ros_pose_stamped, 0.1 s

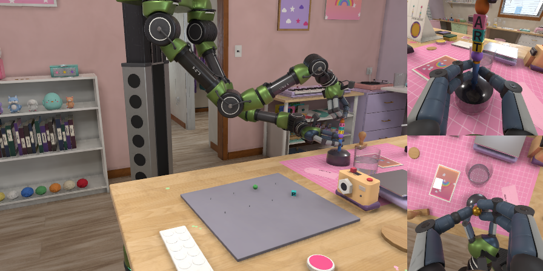R 752 -73 176, 38 -22 -90, -49 -87 1, 7, tips 0 -12 129, 12 12 131, -12 13 130. L 741 -71 81, 90 -42 -14, -43 -90 0, 7, tips 0 13 145, 12 -11 146, -12 -10 146. Base. Camera 635 -1369 467, -31 91 -28, 95 32 -2
right_pose: {position: {x: 0.7522, y: -0.0734, z: 0.1757}, orientation: {x: 0.943, y: -0.246, z: 0.217, w: 0.062}}
right_gripper: {position: 0.0072}
right_thumb: {thumb_x: 0.0000, thumb_y: -0.0122, thumb_z: 0.1288}
right_index: {index_x: 0.0115, index_y: 0.0117, index_z: 0.1305}
right_middle: {middle_x: -0.0115, middle_y: 0.0126, middle_z: 0.1303}
left_pose: {position: {x: 0.7410, y: -0.0714, z: 0.0807}, orientation: {x: 0.737, y: -0.164, z: 0.640, w: 0.144}}
left_gripper: {position: 0.0069}
left_thumb: {thumb_x: 0.0000, thumb_y: 0.0134, thumb_z: 0.1451}
left_index: {index_x: 0.0115, index_y: -0.0109, index_z: 0.1461}
left_middle: {middle_x: -0.0115, middle_y: -0.0102, middle_z: 0.1459}
base: {forward: 0.0000, left: 0.0000, turn_left: 0.000}

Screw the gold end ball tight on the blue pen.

right_pose: {position: {x: 0.7517, y: -0.0750, z: 0.1759}, orientation: {x: 0.847, y: -0.478, z: 0.202, w: 0.115}}
right_gripper: {position: 0.0000}
right_thumb: {thumb_x: 0.0000, thumb_y: -0.0097, thumb_z: 0.1278}
right_index: {index_x: 0.0115, index_y: 0.0099, index_z: 0.1296}
right_middle: {middle_x: -0.0115, middle_y: 0.0107, middle_z: 0.1294}
left_pose: {position: {x: 0.7412, y: -0.0716, z: 0.0811}, orientation: {x: 0.737, y: -0.165, z: 0.640, w: 0.144}}
left_gripper: {position: 0.0000}
left_thumb: {thumb_x: 0.0000, thumb_y: 0.0041, thumb_z: 0.1418}
left_index: {index_x: 0.0115, index_y: -0.0041, index_z: 0.1438}
left_middle: {middle_x: -0.0115, middle_y: 0.0000, middle_z: 0.1420}
base: {forward: 0.0000, left: 0.0001, turn_left: 0.000}
